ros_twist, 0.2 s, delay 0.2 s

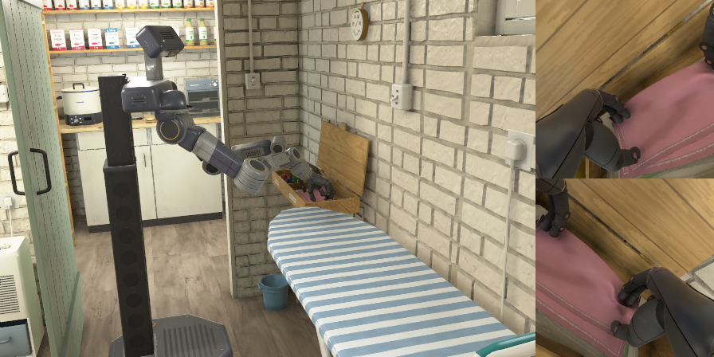R 636 -73 24, 11 4 -99, 99 5 11, 33, tips 15 23 124, 24 71 125, 6 71 125, -10 40 66, -22 39 60. L 654 101 25, 11 -4 -99, -99 4 -11, 46, tips 15 -16 124, 23 -77 126, 6 -77 125, -10 -40 66, -21 -39 60. Base. Camera -1 -1913 651, 22 94 -26, 97 -23 -3

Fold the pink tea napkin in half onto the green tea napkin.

right_twist: {linear: {x: 0.002, y: -0.002, z: -0.008}, angular: {x: -0.01, y: 0.17, z: 0.00}}
right_gripper: {position: 0.033}
right_thumb: {thumb_x: 0.000, thumb_y: 0.000, thumb_z: 0.000}
right_index: {index_x: 0.000, index_y: 0.000, index_z: 0.000}
right_middle: {middle_x: 0.000, middle_y: 0.000, middle_z: 0.000}
right_ring: {ring_x: 0.000, ring_y: 0.000, ring_z: 0.000}
right_little: {little_x: 0.000, little_y: 0.000, little_z: 0.000}
left_twist: {linear: {x: 0.001, y: 0.003, z: -0.002}, angular: {x: -0.02, y: -0.08, z: 0.00}}
left_gripper: {position: 0.046}
left_thumb: {thumb_x: 0.000, thumb_y: 0.000, thumb_z: 0.000}
left_index: {index_x: 0.000, index_y: 0.000, index_z: 0.000}
left_middle: {middle_x: 0.000, middle_y: 0.000, middle_z: 0.000}
left_ring: {ring_x: 0.000, ring_y: 0.000, ring_z: 0.000}
left_little: {little_x: 0.000, little_y: 0.000, little_z: 0.000}
cmd_vel: {linear: {x: 0.000, y: 0.000}, angular: {z: 0.00}}
